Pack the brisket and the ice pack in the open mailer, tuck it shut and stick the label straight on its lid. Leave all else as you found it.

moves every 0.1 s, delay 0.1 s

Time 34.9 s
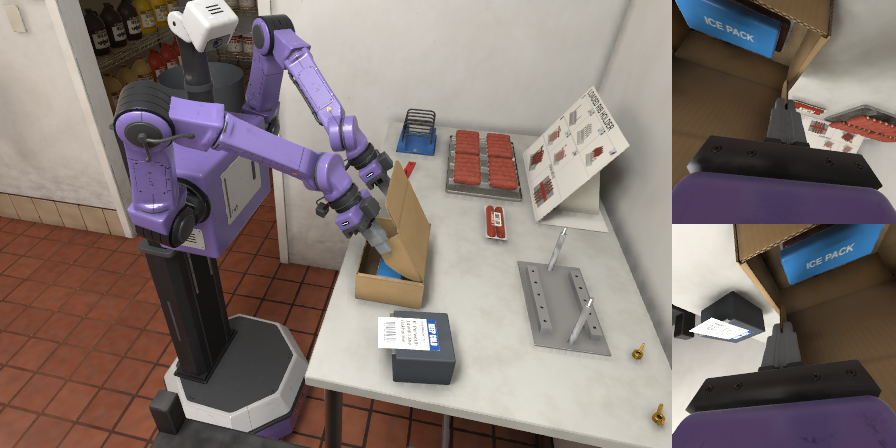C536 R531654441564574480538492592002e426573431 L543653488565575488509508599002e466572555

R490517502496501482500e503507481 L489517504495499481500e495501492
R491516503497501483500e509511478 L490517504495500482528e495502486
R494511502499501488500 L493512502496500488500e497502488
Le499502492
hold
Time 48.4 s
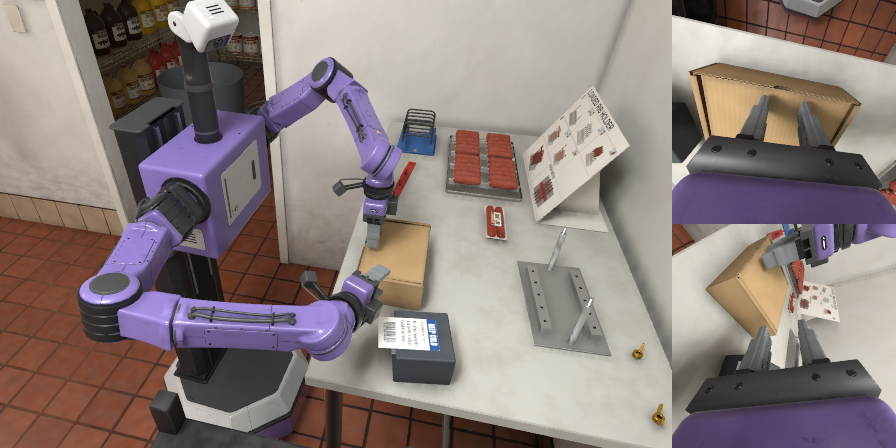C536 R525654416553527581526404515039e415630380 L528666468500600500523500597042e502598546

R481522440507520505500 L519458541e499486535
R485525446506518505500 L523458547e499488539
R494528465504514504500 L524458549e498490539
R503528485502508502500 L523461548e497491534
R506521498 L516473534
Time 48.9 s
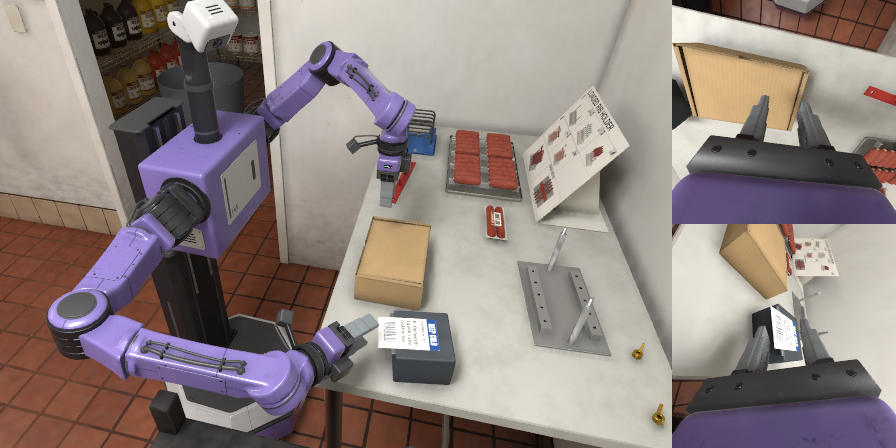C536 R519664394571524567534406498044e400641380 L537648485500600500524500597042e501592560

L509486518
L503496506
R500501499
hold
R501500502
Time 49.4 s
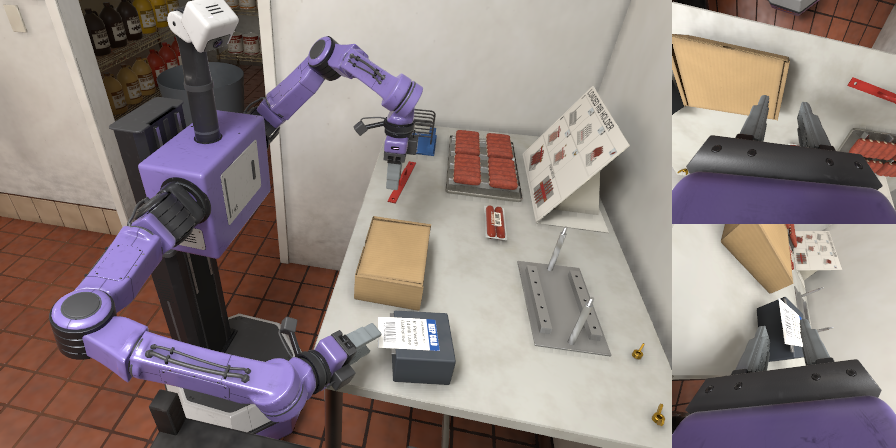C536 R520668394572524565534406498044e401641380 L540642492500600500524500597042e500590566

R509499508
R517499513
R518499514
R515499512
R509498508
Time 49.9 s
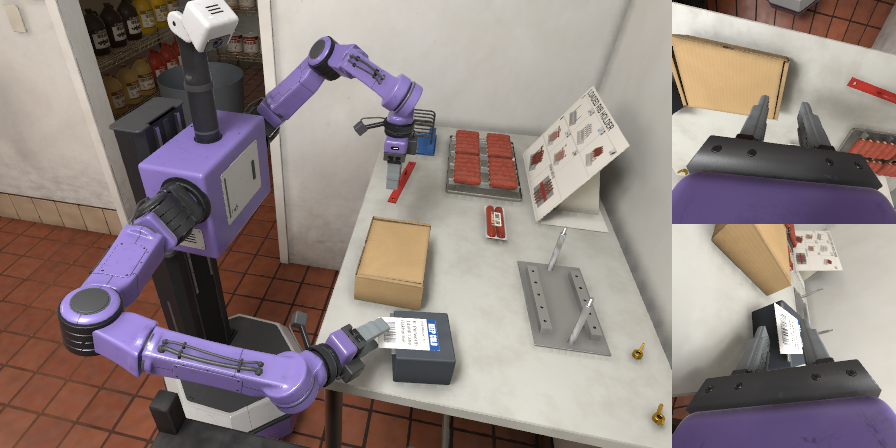C536 R525668398572524566534406498044e405638379 L540643492500600500523500597042e500590566

R505498505500500500500
hold
hold
hold
R500499500500500500460
R500499500500500500460
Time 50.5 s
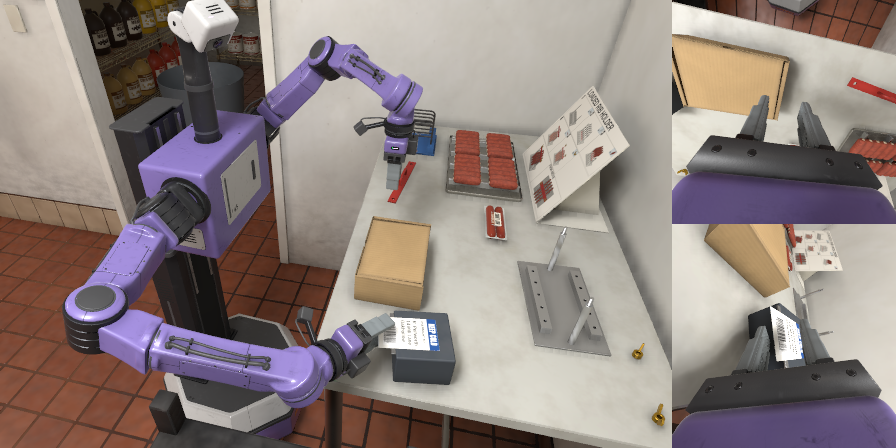C536 R527667399571524566534406498044e407637379 L540643492500600500524500597042e500590566

R500500500500500500470
R500500500
hold
hold
R498492501
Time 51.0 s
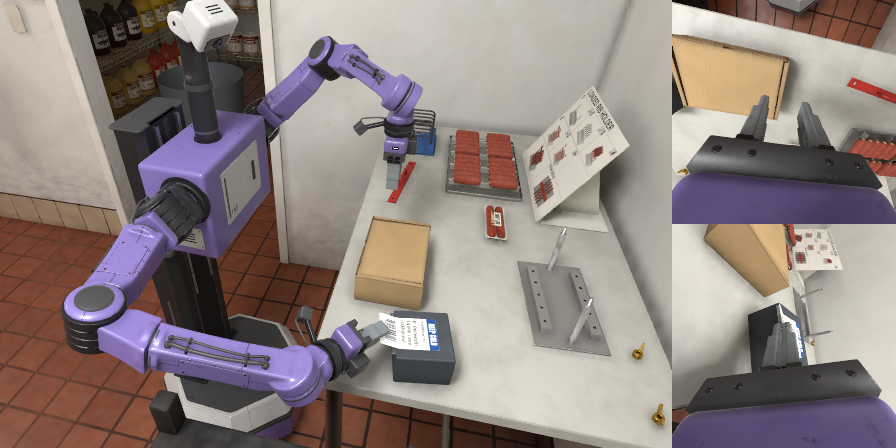C536 R527667399572524565534406498000e407637379 L540642492500600500524500597042e500590566

R496482501
R492471501
R487463502
R486461509
R489464520500501500500
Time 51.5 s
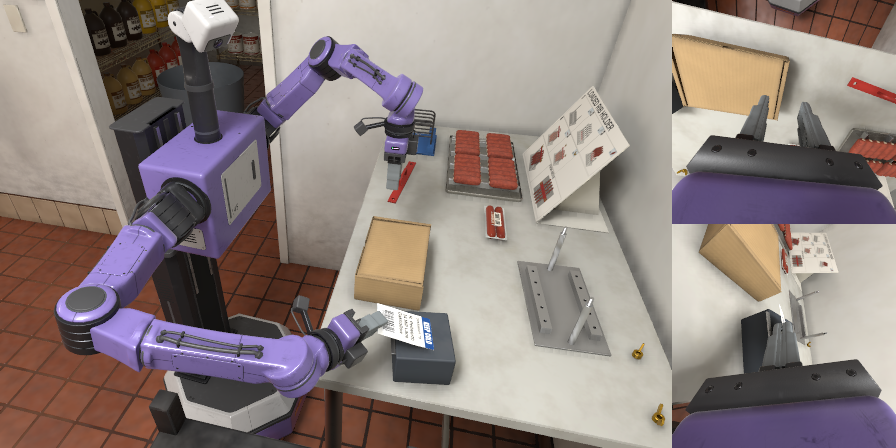C536 R525659399572524565534406498000e403638379 L540643492500600500523500597042e500590566

R496476537500502499500
R502487552500504498500
R506497564500504498500
R508502570500505498500
R509504572500505498500
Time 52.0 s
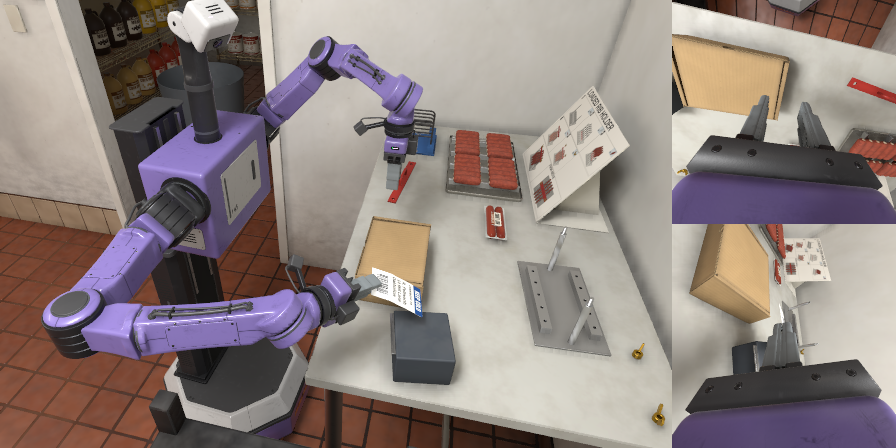C536 R524649416575524562533406496000e399641380 L540642492500600500523500597042e500590566

R510504573500506497500
R510504573500506497500e531467500
R510503575500505497500e543439508
R509503575500504497500e555410525
R508503568500504497500e559401541
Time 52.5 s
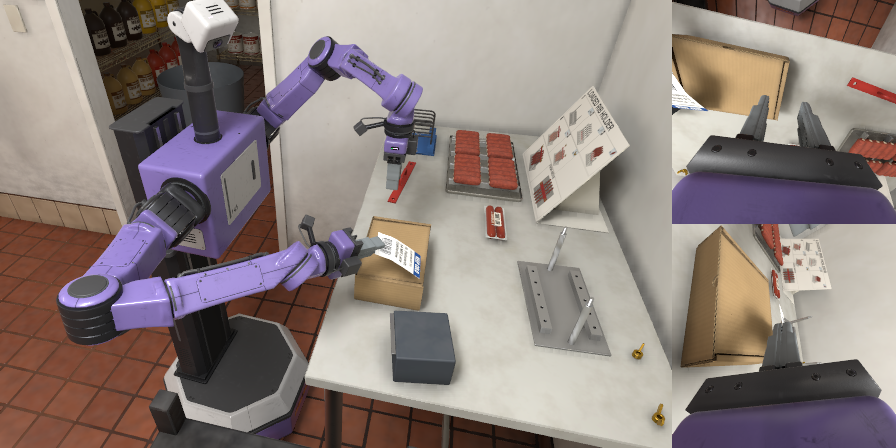C536 R528651447580521556529405494000e409629380 L540642492500600500523500597042e500590566

R505504545500504499500e543429538
Re522465523
R500502505500502500500e507489508
R499501499e502498502
Re501500501
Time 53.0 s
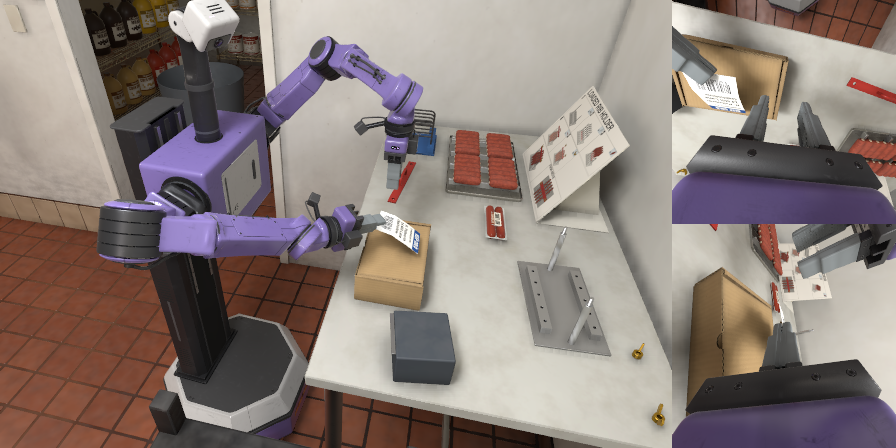C536 R531652466583520552527404493000e425603391 L540643492500600500523500597042e500590566

hold
R500502501 L502501498
R499512500 L507510482
R497523498 L514520463
R496528498500501500500 L520528450500501500500
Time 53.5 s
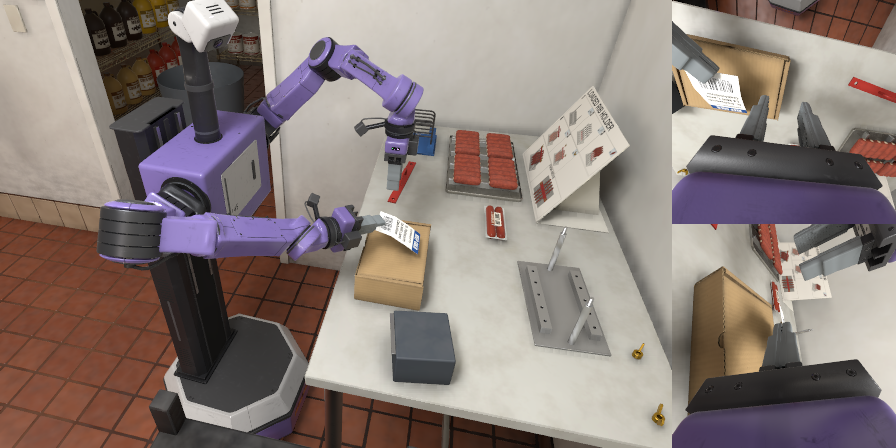C536 R530653466583519552527404493000e426603391 L540643491500600500523500597042e500591564

R495526498 L522530445
R494522501 L520531447
R494518502 L516532451499501499500
R495513502 L509536458
R497508501 L503540466
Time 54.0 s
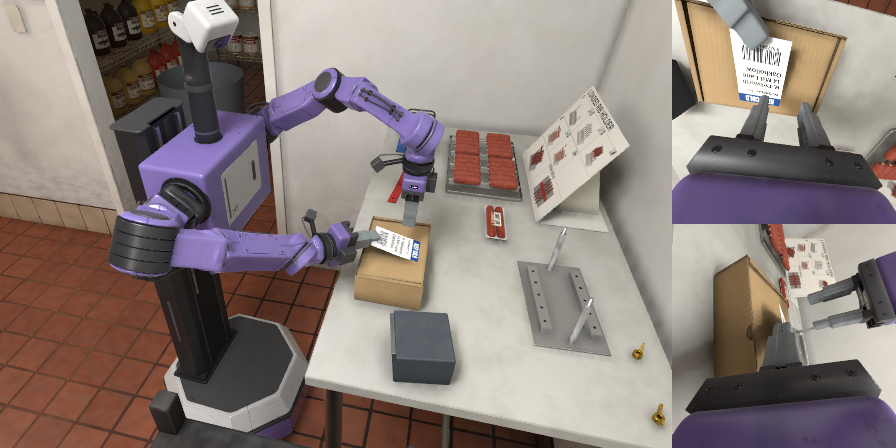C536 R528663465584519551527404493000e430607390 L549656469499600501524500597042e503605539

L500539479e502524484
R499501501500500500510 L499533490e505515496
R500500501500500500509 L499521497
R500499501 L500510500
hold
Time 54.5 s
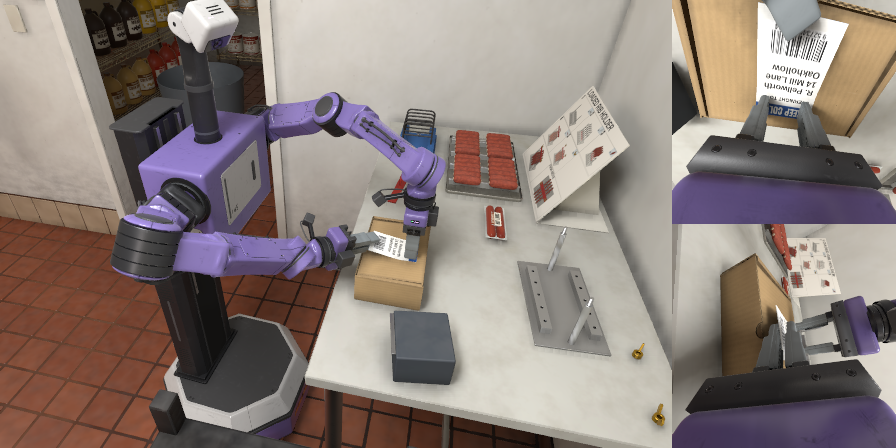C536 R528665466584519551527404493008e431608390 L549669460500600500525500597042e504615530

R501500499500500500505
R500499500
R496498501
R487497503
R479495501499499501505 L500506500
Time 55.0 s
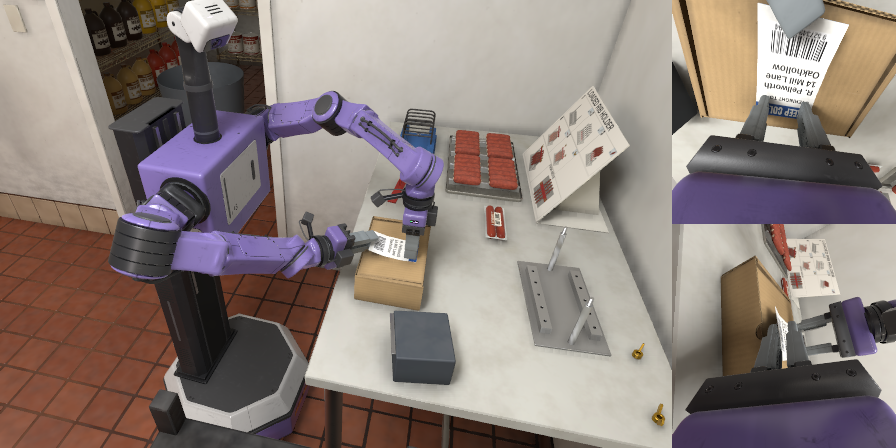C536 R527665466584519551526404493013e430608390 L549670460501600500525500597042e504614531

R477491480497497503500 L500498500
R479486458495495506514 L499491500
R484483453495493507500 L492489502
R488484461496492507500e442582479 L483491503
R493486468496494506500e463591487 L477496506
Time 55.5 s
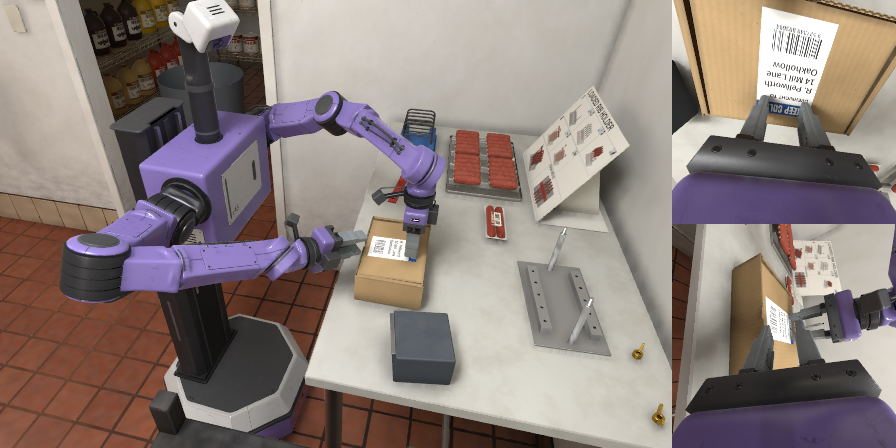C536 R518660456580526554531405499032e408617383 L549668460500600500525500597042e503613531

R497489467495496506524e478580494 L477499508
R498483458493495508500e488546499 L482506506
R497474448492492510524e496509500 L489515503
R496464441490490512500e503479499 L495517501
R496458440490488512500e511463499
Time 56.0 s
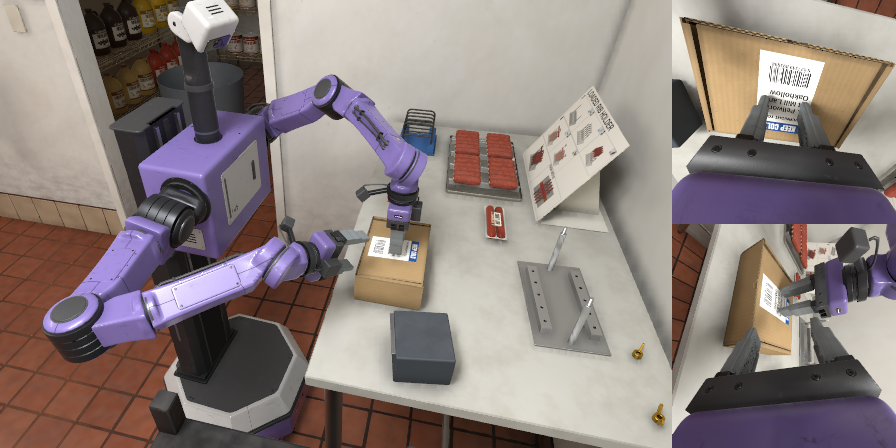C536 R516653440571538559541409509081e398644380 L540669462500600500525500597042e503606538

R497466455492490509500e512469499 L500500501
R500479475 L500492501
L489489503
L474489507e495482515
L470500508e497485515
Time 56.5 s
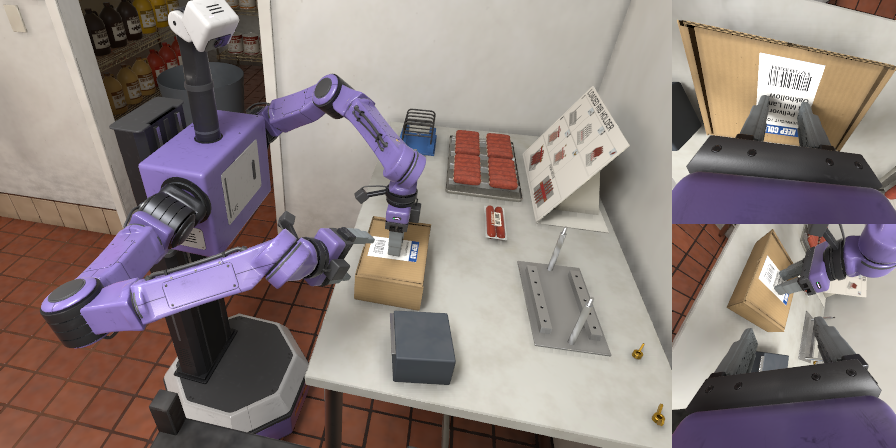C536 R515641422559552562549416523080e401634380 L539668462500600500525500597042e503605538

L480513505
L493517502
hold
L500500500
L500491500
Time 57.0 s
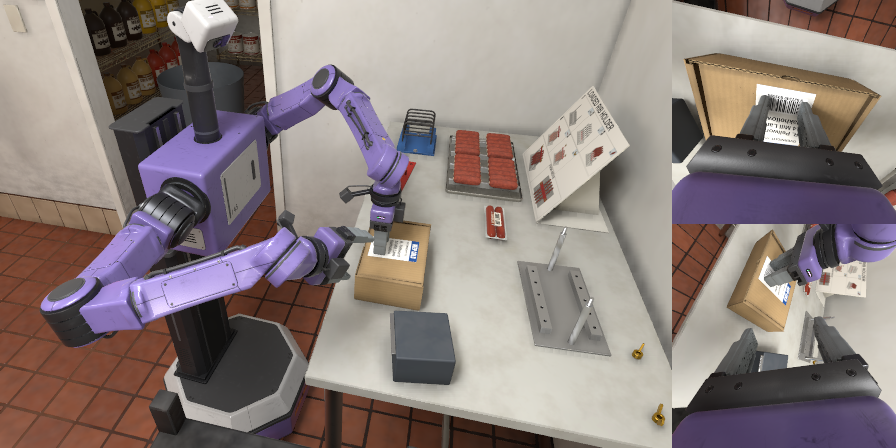C536 R514641423559552562549416523080e401634380 L532670464500600500525500597042e503601542

L500473510
L501454523500500500513
L502446539e494475537
L505448550500500500521e495477546
R500500501 L508452556e495480550
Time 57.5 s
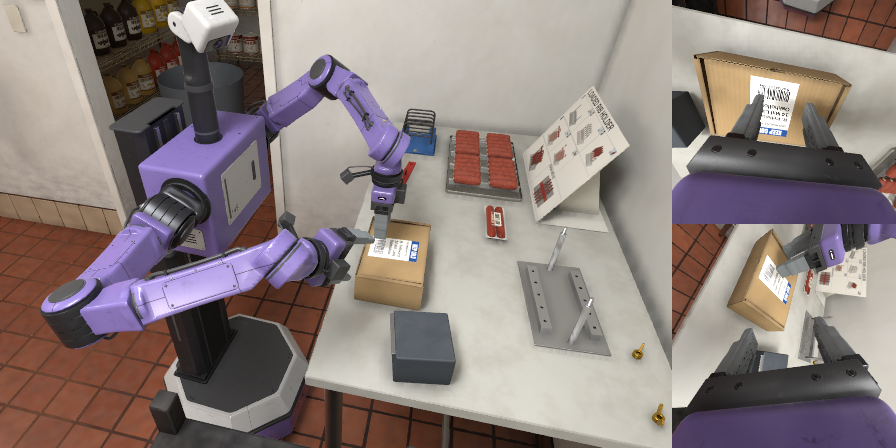C536 R514641422559552562549416523080e401634380 L532658471501600500525500597055e500595548

L511454559501500501512e492482549
L510454559501500501500e490485547
L509454559e488487544
L507465546
L504480527
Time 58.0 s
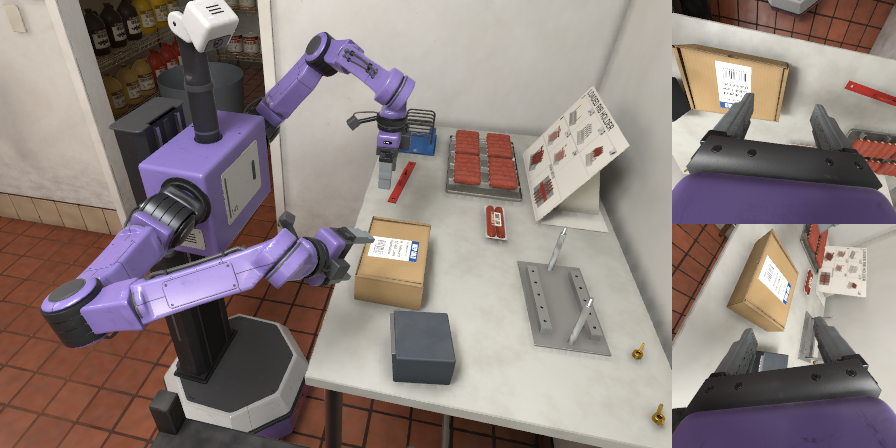C536 R514641422559552562549416523080e401634380 L536638495500600499525501597080e497587570

hold
L501499501
hold
hold
hold
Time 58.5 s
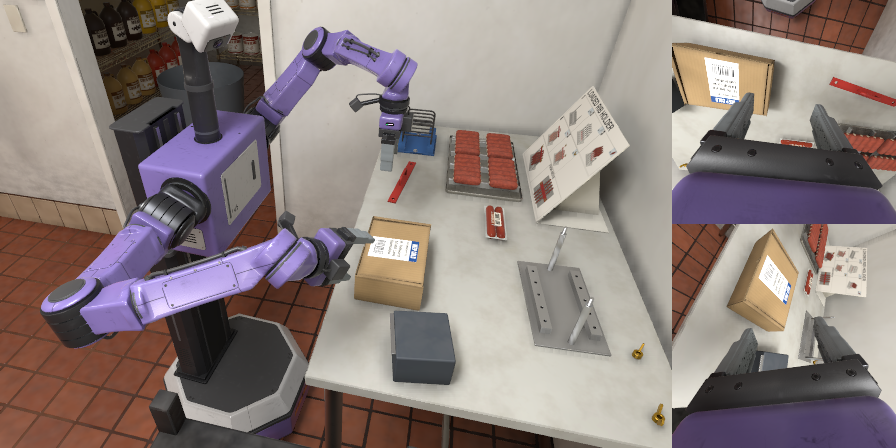C536 R514641422559552562549416523080e401634380 L537633501500600500525500597080e496586574

hold
hold
hold
hold
hold
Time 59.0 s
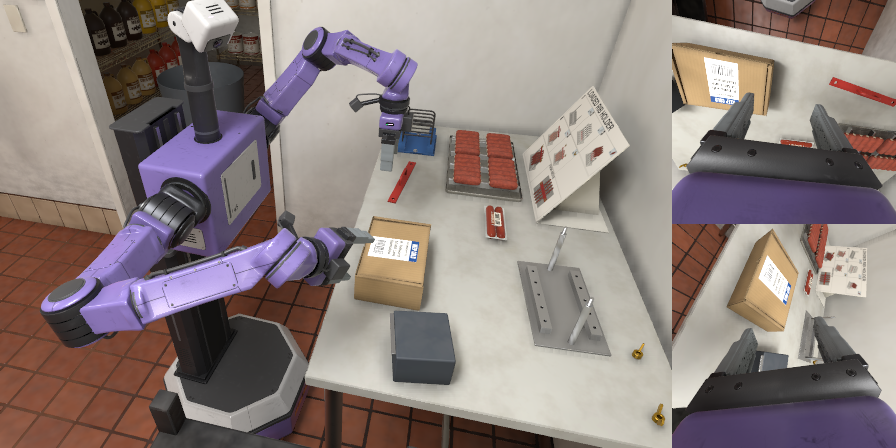C536 R514641422559552562549416523080e401634380 L537633502500600500525500597080e496586574

hold
hold
hold
hold
hold
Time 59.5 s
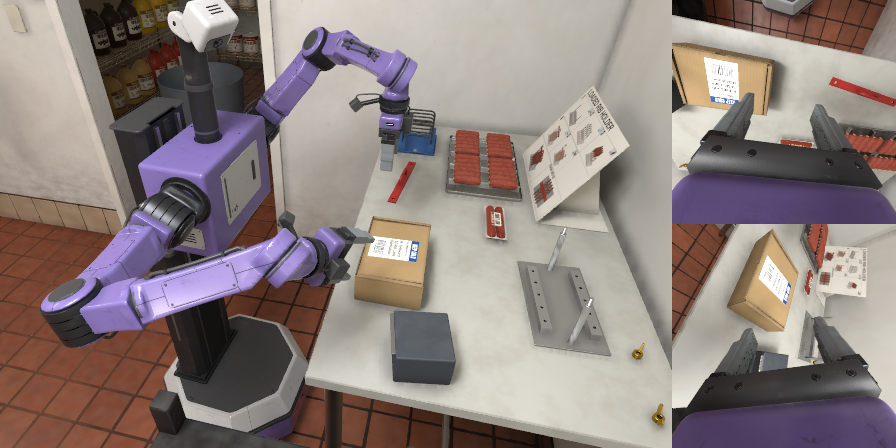C536 R514641422559552562549416523080e401634380 L537633502500600500525500597080e496586574

hold
hold
hold
hold
hold
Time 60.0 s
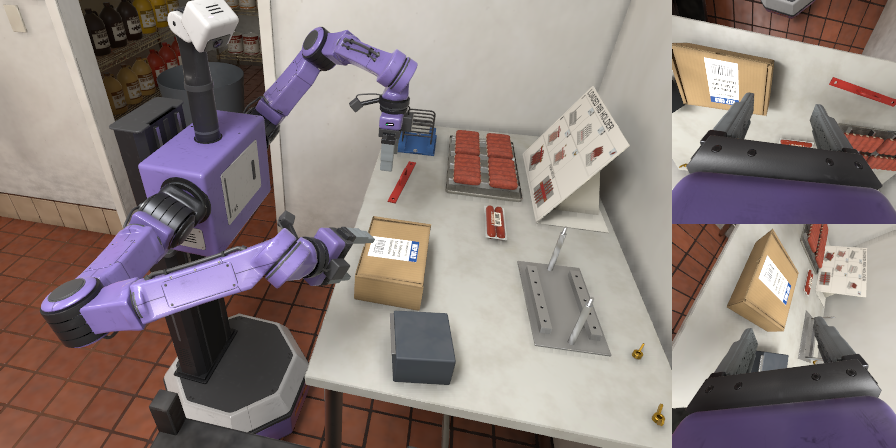C536 R514641422559552562549416523080e401634380 L537633502500600500525500597080e496586574

done
